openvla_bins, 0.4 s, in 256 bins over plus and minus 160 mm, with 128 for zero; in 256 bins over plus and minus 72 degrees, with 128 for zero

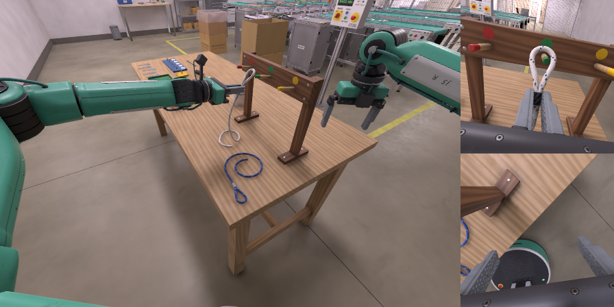R 349 -91 564, 0 74 68, 99 8 -8, 110. L 32 -231 656, 85 -24 47, 51 58 -63, 11. Camera 536, 0 -74 -68

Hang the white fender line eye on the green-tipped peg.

128 128 128 128 128 128 255 137 133 131 131 131 125 0
